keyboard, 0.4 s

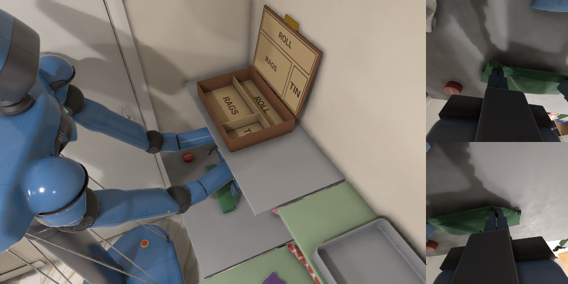R 35 1148 694, -16 98 -6, 36 0 -93, 7. L -25 1147 852, -16 98 -6, 36 0 -93, 2. Base. Camera 1196, -4 75 65, 100 5 0

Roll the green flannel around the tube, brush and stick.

R> d5 f5 w1 x1 L> d3 f5 w1 j1 x2
